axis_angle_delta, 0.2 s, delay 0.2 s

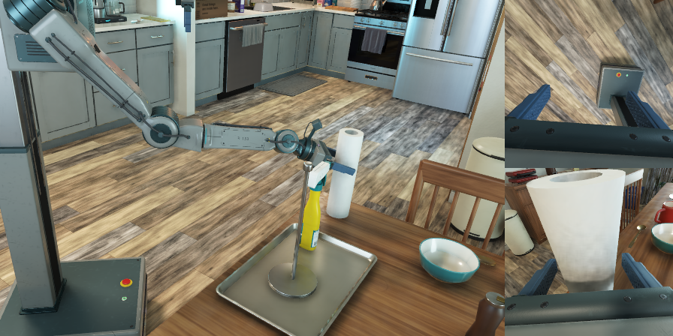R 907 -262 177, 94 -11 -32, -12 -99 0, 94. L 450 379 470, 0 0 -100, 0 -100 0, 110. Camera 379 -1378 728, 18 88 -44, 98 -17 6

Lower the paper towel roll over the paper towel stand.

right position: 0.6 0.0 -0.3; rotation: -0.08 0.98 0.20 0.3; gripper: 5.7
